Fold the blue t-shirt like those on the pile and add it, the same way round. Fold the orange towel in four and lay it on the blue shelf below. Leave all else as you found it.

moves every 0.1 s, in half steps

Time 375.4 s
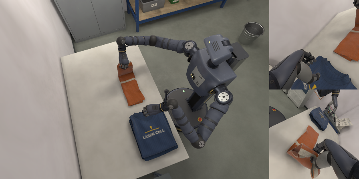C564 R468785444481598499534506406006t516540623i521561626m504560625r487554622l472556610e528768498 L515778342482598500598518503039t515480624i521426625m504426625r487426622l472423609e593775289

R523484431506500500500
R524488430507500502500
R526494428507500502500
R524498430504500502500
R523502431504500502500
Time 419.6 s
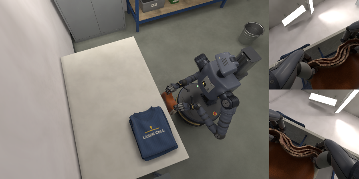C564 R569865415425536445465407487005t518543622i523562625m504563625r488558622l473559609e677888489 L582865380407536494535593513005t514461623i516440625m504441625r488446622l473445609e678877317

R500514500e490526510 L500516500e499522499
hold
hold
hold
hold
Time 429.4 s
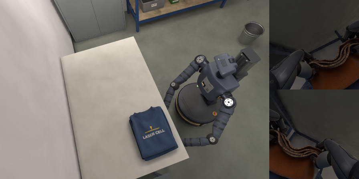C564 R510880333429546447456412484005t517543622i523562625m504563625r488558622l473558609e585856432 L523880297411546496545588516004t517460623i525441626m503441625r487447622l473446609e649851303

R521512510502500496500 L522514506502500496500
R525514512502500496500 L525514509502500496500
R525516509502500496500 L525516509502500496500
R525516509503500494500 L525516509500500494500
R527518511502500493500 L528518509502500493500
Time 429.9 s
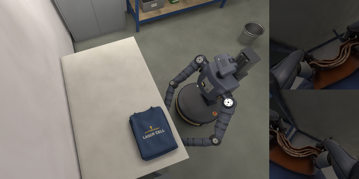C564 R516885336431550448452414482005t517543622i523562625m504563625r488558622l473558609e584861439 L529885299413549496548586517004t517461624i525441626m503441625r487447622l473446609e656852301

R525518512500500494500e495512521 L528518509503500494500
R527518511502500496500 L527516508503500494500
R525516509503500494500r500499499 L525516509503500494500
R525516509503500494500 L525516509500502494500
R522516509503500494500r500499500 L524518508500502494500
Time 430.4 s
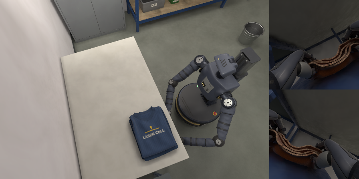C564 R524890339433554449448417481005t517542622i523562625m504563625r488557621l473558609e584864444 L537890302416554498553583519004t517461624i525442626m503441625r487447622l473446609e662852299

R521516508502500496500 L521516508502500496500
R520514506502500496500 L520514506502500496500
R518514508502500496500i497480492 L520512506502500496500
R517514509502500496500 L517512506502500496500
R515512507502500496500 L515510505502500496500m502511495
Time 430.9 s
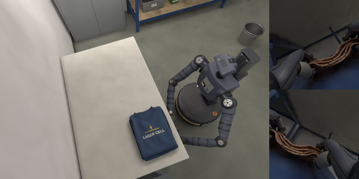C564 R529894341435557450444419480005t516542622i520562625m504563625r488557622l473558609e585868448 L542894304418557499556580520004t517461624i525442626m503441625r487447622l473446609e666853298

R513510505502500496500 L515510505502500496500
R511508503 L513510505
R511506503500500497500 L510508504500500497500t503465481
R507504502 Li494521491
hold
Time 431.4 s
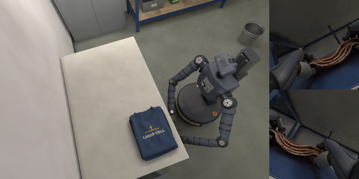C564 R532896342437559450442421480005t516542622i520562625m504563625r488557622l473558609e586869449 L545896305420560499558579521004t517461624i526442626m505441625r487447622l473446609e668853297

hold
Lm500512495l500501500
hold
hold
L500498500
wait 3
R499498501t503525487i500481493m501491497l500501500 L499496501t502468483i492518492m500511495r500501499l500499500e496494498
R497496500t501511495i501490497m501495499r500503500l499504500 L497496500t500482493i492511496m500506498r500497499l500496501e494494497
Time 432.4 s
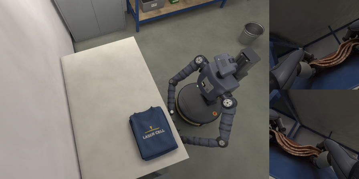C564 R532896342437559450442421479005t516542622i520562625m504562625r488557622l473559609e586869449 L545896305420560499558579521004t518461624i528443626m505441625r487447622l473447609e668852297

R496494498t500493501i501500500m500501500r500507500l500508500 L496494498t498502499i494499499m499497499r500490500l500490500e496496498
Rt499488502i500502500m500502500 Lt499505501i497498500m500498500r500493500l500492500
R497494500t499484502i500506500m500505500r500507500l500507500 L497494500t500512500i498492499m500492500r501491500l499489500
R497496500i500504500r500504500l500503500 L497496500501500501500t500507500i498495499m500496500r500496500l500496500
R497496500t499491500i500505500m500505500r500505500l500505500 L496496498t500511500i498491499m500493500r500492500l500492500
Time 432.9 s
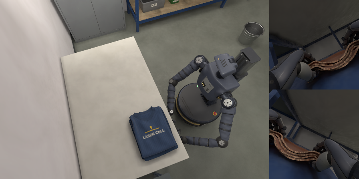C564 R531895341437559450442421479026t515526624i521567625m504567625r488566622l472568609e586868449 L544894305420559499558579521022t515472624i521435625m504434625r488436622l472434609e667851297

R497496500t500497500r500504500l500504500 L497496497t500504500i500496500m500497500r500495500l500496500
R497496500i500503500m500503500r500504500l500504500 Lt500504500i501496500m500496500r500494500l500494500
R497496500t500498500i500504500m500503500r500504500l500504500 L499496499t500502500i501497501m500496500r500495500l500495500
R497496500 Li500497500
Rt500497500i500503500m500503500r500503500l500503500 L499496499t500503500i500496500m500496500r500497500l500496500
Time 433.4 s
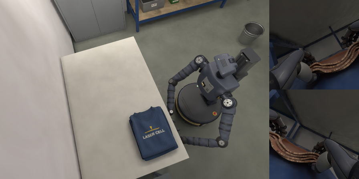C564 R530894341437559450442421479036t515521624i521572625m504572625r488573622l472575609e585868449 L544894304419559499558579521035t515478624i521428625m504428625r487427622l472426609e667851297

R500498503i500502500l500502500 Lr500498500
Rt500498500i500503500m500503500r500503499l500503500 L503498500t500503500i500497500m500497500r500497500l500497500
R504498504i500502500 L507498502
R507498504t500497500i500503500m500503500r500503500l500503500 L507498502t500503500i500498500m500498500r500497500l500497500
R508498506t500498500 L510498502499500501500
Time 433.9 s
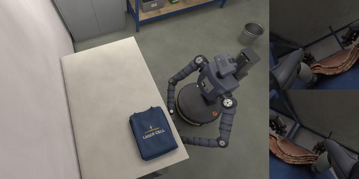C564 R531893342437559450442421480043t515518624i521576625m504576625r487577621l472579609e585868450 L545893304419559499558579521043t515482624i521424625m504424625r487423622l472421609e668851297

R510498504500498503500t500497500i500502500m500502500r500502500l500502500 L511498503t500503500i500498500m500498500r500498500l500498500
R511498506 L511500503i500498500m500498500
R511500506t500498500i500502500m500502500r500502500l500502500e496500507 L513500502t500502500i500498500m500498500r500498500l500498500
R511498506e496498507 L514498503499500501500i500498500
R511498506t500499500i500502500m500502500r500502500l500502500 L514498503t500501500i500498500m500498500r500498500
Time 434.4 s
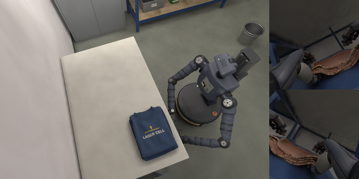C564 R534893343437558449443420479049t515515624i521579625m504579625r487579622l472581609e584869452 L548893305419558498557580520049t515485624i521421625m504421625r487421622l472418609e671850296

R513500507499500501500 L513498502t500501500
R513498507t500498500i500501500m500501500l500501500 L511498503501500501500t500501500i500499500l500499500
R513498507m500501500r500501500 L513498505t500501500r500499500
R514498506i500501500m500501500l500501500 L515498505499500501500t500501500i500499500m500499500r500499500l500498500
R515498507 L517498503t500501500
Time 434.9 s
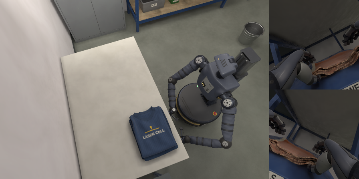C564 R537893345436558449444420480053t515513624i521580625m504581625r487581621l472583609e585870455 L552892306418557498556580520052t515487624i521420625m504420625r487419622l472417609e674850295

R515498507500500503500t500499500i500501500m500501500r500501500l500501500 L517498503t500501500i500499500m500499500r500499500
R515498507i500501500 L518498505t500501500i500499500m500499500
R517498509t500499500i500502500m500501500r500502500l500501500 L518498505500500503500t500502500i500498500m500499500r500498500l501499500
R517498509i500501500m500501500 L518498505m500499500
R518496508t501498500i500502500m500502500r500502500l500502500 L518496505500500500500t500502500i500498500m500498500r500498500l500499500
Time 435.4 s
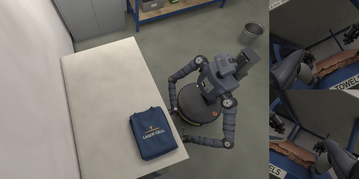C564 R542892348435557449445419480055t514512624i521582625m504582625r487583621l472585609e586872457 L557892307417556498555581520056t515489624i521418625m504418625r487417622l473415609e678849294

R518494508 L520492503l500499500
R518490510t500498500i500502500m500502500r500502500l500502500 L521490505t500502500i500498500m500498500r500498500l500498500
R520484512500500497500e494498511 L521486508501500499500
R521480510t500498500i500502500m500502500r500502500l501502500 L522480506t500502500i500498500m500498500r500498500l500498500
R522476509t500498500 L522476506500500497500
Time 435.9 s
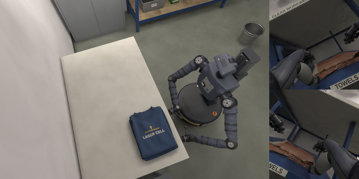C564 R547889350436558449444420480060t515509624i521585625m504584625r487585621l472588609e585872460 L562888308418557498556581521060t515491624i521415625m504416625r487415622l472412609e683845293

R521476510501500499500t500498500i500502500m500502500r500502500 L524476505502500496500t500502500i500498500m500498500r500498500l500499500
R521476510502500496500l500501500 L522476506
R521476510502500496500t500498500i500502500m500502500r500502500 L524476508502502496500t500502500i500498500m500498500r500498500l500499500
R521474510502500496500l500501500 L525474506
R522472512502500496500t500498500m500502500l500501500 L524472505502500496500t500502500m500498500l500499500
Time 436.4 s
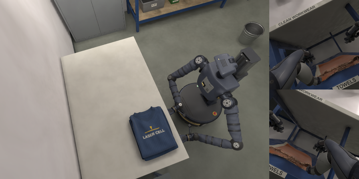C564 R553882353438560450441422479065t515507624i521587625m504587625r487588622l473590609e584872463 L569882310420560499558578521065t515493624i521413625m504413625r487412622l472411609e690839291

R522470512502500496500i500501500 L524470505502500496500
R522470512503500494500t500498500i500501500r500501500l500501500 L524468508503500494500i500499500r500499500l500498499
R524468510502500493500t500499500e492492500 L525466506502500493500
R524466510502500493500t500499500i500501500m500501500r500502500 L524466505502500493500t500501500i500498500m500499500r500498500
R522464512503500494500l500501500 L524464505503500494500
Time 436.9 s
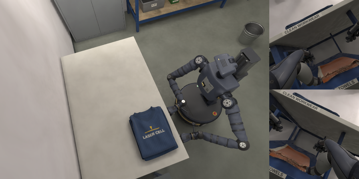C564 R560874356442565451437426477068t515505624i521588625m504588625r487589622l472591609e583871464 L576873311424565500563574523068t515495624i521411625m504411625r487411622l472409608e697830290

R521464510503500494500 L524466505503500494500l500501501
R514478506502500496500 L515478505502500496500
Ll501500500
R500500500 Ll500499500
hold
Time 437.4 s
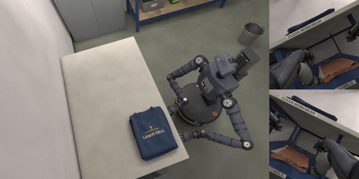C564 R563869358444567452435428476069t515505624i521589625m504589625r487590622l473590609e582870464 L579869312425567501565572524069t515495624i521410625m504411625r487410622l473408608e701826290

hold
hold
R506500506t500498500i500502500m500502500r500501500l500503499 L507500502t500502500i500499500m500498500r500499500l500498499
R511500512t500496500i500504500m500504500r500503500l500504498 L514500506t500504500i500496500m500496500r500496500l500496498
R517502515t500496500i500504500r500504500 L520500509t500504500
R519502517t500496500i500503500m500503500l500503499 L522500509t500504500i500497500m500497500r501497500l499495498
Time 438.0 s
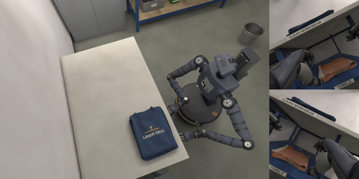C564 R565869360444567452435428476076t515502624i521592625m504592625r487593622l473592608e583871465 L582869314425567501565572524076t515498624i521407625m504408625r487407622l473409608e702825290

R522500520t500496500i500504500m500504500r500504500l499506498 L524500510t500504500i500497500m500496500r501496500l499494498
R522500523t500496500i500504500m500504500 L527502513t500504500i500496500m500496500r500496500l499494497
R522502523500502500500t500495500i500505500m500505500r500505500l499505498 L528502512t501505500i500495500m500495500r500495500l499493497
R525502523l500504498 L528500512
R526502522t500495500i500504500m500505500r500505500l500505497e503504511 L528500512500500497500t500505500i499497501m500495500r500495500l500494497
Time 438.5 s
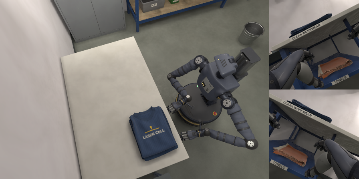C564 R571869366443567452435428477089t515495624i521599625m504599625r487599622l472598606e585874468 L589869317425567501565572524089t515505624i522401625m504401625r488401622l472401605e707821291

R524502522i500504500r500504500 L527502513i499496500m500496500
R521500522t500496499i500504499m501505500r500505500l499505497 L525502512t500504499i500496499m500495500r500495500l500497498
R521502519i500503499m501504500r500504500 L524500510t500503499i500497499l500497498
R517500515t500497499m500504500r501503500l499506497 L520500509t500503499i500497499m500496500r500497500l499497498
R514500512 L515502507l499496498
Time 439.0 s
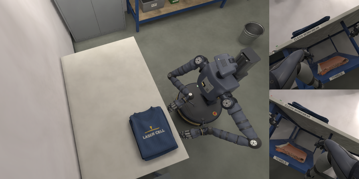C564 R577869371443567452435428477096t515489623i522605624m504605625r487606622l472601604e586875471 L596869320426568501566572524096t515511623i521397625m504395626r487394622l473399604e710817292

Rr500501500
hold
hold
R500500500
hold
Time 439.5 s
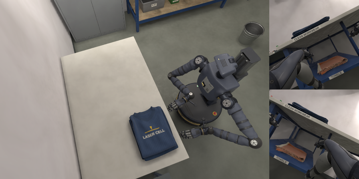C564 R578870372443567452435428477096t515488623i522605624m504606625r487607622l472605602e586876472 L597870320426568501566572524096t515512623i521394624m503393626r487393622l472396602e711817292

hold
hold
hold
hold
hold
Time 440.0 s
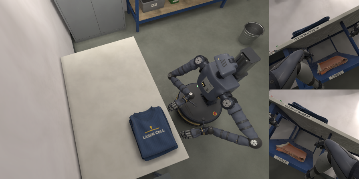C564 R578870372443567452435428477096t515488623i522605624m504606625r487607622l472605602e586876472 L597870320426568501566572524096t515512623i521394624m503393626r487393622l472396602e711817292

done
